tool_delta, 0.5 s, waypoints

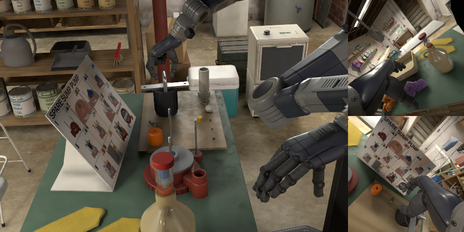R -62 564 1222, 0 100 0, -100 0 -4, 36, tips 15 22 124, 24 72 125, 6 72 125, -10 41 66, -21 39 59. L 181 477 534, -24 96 -13, 95 26 17, 96, tips 15 12 123, 21 -106 124, 4 -106 125, -13 -107 122, -28 -104 102. Base. Camera 789, -2 51 86, 100 5 0

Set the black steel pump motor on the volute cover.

R381504516500500493499t500499500i500500500m500500500r500500500l500500500 L500500500 B500500500
